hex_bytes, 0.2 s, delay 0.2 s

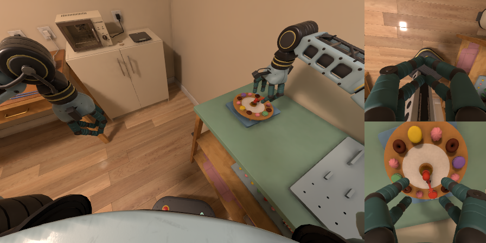R 356 353 416, 10 99 2, -16 0 99, 50, tips 18 -33 131, 19 33 131, -19 32 131, -19 -32 131. L -285 333 227, 1 100 0, 83 -1 56, 0, tips 18 5 130, 19 -8 130, -19 -7 131, -19 7 131. Base. Camera 455, 0 80 60, 100 0 0

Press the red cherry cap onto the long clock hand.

7DC5737A28008008008DB8008008008008008008008008008008008007FD7FC7FE800800800FFF800800800800800800800800800800800800800800800
